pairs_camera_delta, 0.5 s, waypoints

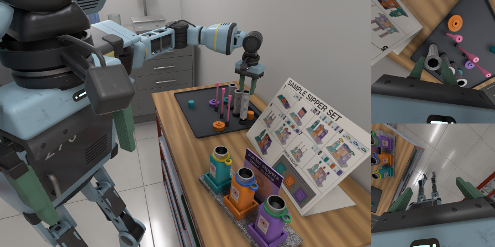R -108 56 274, 3 82 57, -48 51 -71, 110. L 268 -146 1032, 3 83 56, -72 -37 58, 42. Base. Camera 658, -2 -82 -57

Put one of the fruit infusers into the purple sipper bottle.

R: position x=+0 y=+0 z=+0 | L: position x=-60 y=+21 z=-140 rotation rx=-0.7 ry=-24.8 rz=-16.5 grip=-10 | base forward=+0 left=+0 turn_left=+0.0
